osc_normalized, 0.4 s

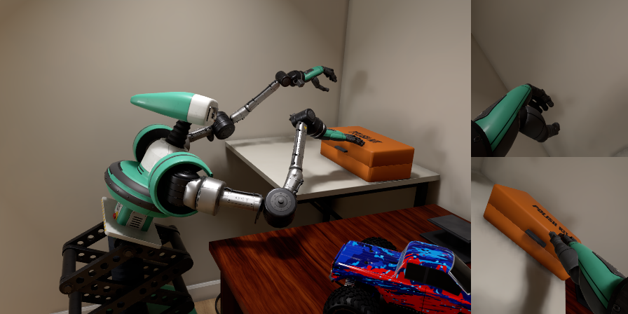R 708 -165 68, 29 1 -96, 96 5 29, 32, tips 56 104 74, 27 145 95, 5 156 98, -18 147 95, -40 123 85. L 898 192 276, 82 0 -57, -57 10 -82, 35, tips 15 -22 124, 22 -72 125, 4 -72 125, -13 -72 122, -28 -74 109. Base. Camera -102 -1298 498, 33 89 -31, 94 -35 1

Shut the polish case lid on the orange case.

[-0.005, 0.001, -0.013, 0.000, 0.000, 0.000, 0.64, 0.000, 0.000, 0.000, -0.001, -0.005, 0.008, 0.000, -0.005, 0.016, 0.000, -0.006, 0.005, 0.000, 0.000, 0.000, 0.000, 0.000, 0.000, 0.000, 0.000, 0.000, 0.28, 0.000, 0.000, 0.000, 0.000, 0.000, 0.000, 0.000, 0.000, 0.000, 0.000, 0.000, 0.000, 0.000, 0.000, 0.000, 0.000, 0.000, 0.000]
